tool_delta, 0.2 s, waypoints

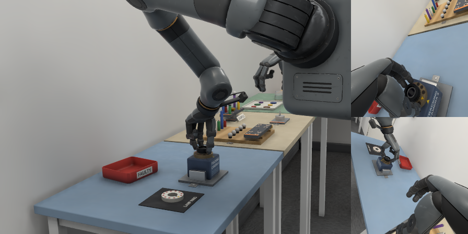R 330 182 1420, -2 100 -1, -98 -2 -18, 62, tips 17 8 124, 27 86 125, 6 86 125, -13 40 67. L 70 322 1189, 0 100 1, 44 1 -90, 45, tips 17 -16 123, 26 -77 125, 6 -77 124, -13 -40 66. Base. Camera 420, -1 19 98, 100 4 0

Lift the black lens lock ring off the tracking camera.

R499499500500500500501t500500500i500500500m500500500r500500499 L501499500500500500501t500501500i500500500m500500500r500500500 B500500500
